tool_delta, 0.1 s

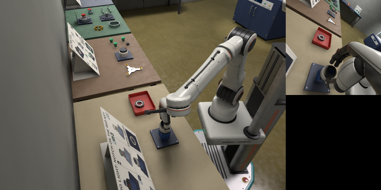R 99 777 655, 1 100 0, -2 0 100, 54, tips 21 29 176, 34 104 177, 9 104 177, -14 58 91, -31 56 82. Base. Camera 904, -1 67 74, 100 2 0

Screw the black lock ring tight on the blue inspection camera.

R499500499499501448499t500500500m500500500r500499502l500500502 B500500500
